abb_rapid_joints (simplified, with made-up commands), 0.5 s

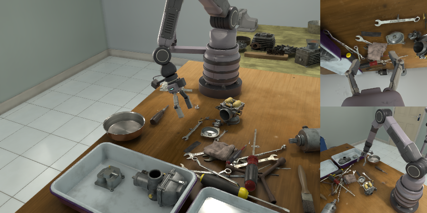R joints 23 50 103 50 37 34, 450 -88 135, 19 42 -89, -97 19 -11, 70. Camera 1263 57 628, -83 -24 -50, -25 97 -5
MoveAbsJ [22.7,49.8,103.5,49.7,37.2,34.0], v10, fine, tool0;
g_MoveTo 70.0;

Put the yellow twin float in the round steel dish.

MoveAbsJ [13.2,44.0,115.6,35.8,36.3,21.2], v300, fine, tool0;
